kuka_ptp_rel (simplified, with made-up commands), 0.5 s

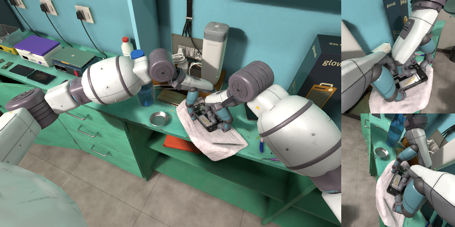R joints 93 43 -51 113 -111 89 -169, 694 -130 74, -16 -17 -97, 68 70 -24, 7, tips 24 36 133, 27 73 136, 9 54 86. L joints 102 33 -67 101 76 -61 23, 744 -67 68, -21 -24 -95, -71 70 -1, 69, tips 21 -14 153, 29 -103 155, 6 -104 154. Torso joints 292. Camera 235 -148 671, 59 25 -77, 34 -94 -5

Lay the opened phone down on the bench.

R: GRIP(4.8)
R: SET_index({index_x 0.4, index_y 1.0, index_z 0.8})
L: PTP_REL {A1 -0.02, A2 0.00, A3 0.01, A4 -0.04, A5 0.04, A6 0.02, A7 -0.05}
L: GRIP(54.4)
